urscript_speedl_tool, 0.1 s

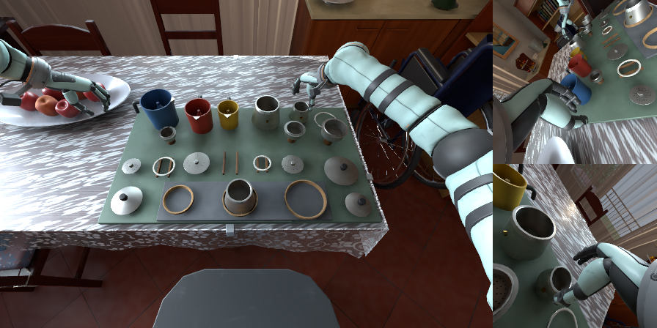R 180 464 526, 0 100 0, -43 0 90, 71, tips 13 -3 104, 18 81 105, 3 82 105. L -393 399 412, 0 100 0, -87 0 -50, 22, tips 12 -22 104, 18 -56 105, 3 -57 105. Head 0 49. Camera 1319, 0 85 52, 100 0 0

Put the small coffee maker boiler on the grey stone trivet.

speedl(in_tool([-0.001, -0.008, 0.095, 0.00, 0.00, 0.00]), a=5) # right
rq_move(58) # right
set_thumb([0.001, -0.072, -0.009]) # right
set_index([0.000, 0.038, -0.010]) # right
set_middle([0.000, 0.019, 0.000]) # right
speedl(in_tool([0.000, 0.000, 0.000, 0.00, 0.00, 0.00]), a=5) # left
rq_move(185) # left
set_thumb([0.000, 0.000, 0.000]) # left
set_index([0.000, 0.000, 0.000]) # left
set_middle([0.000, 0.000, 0.000]) # left
set_head([0.00, 0.00])
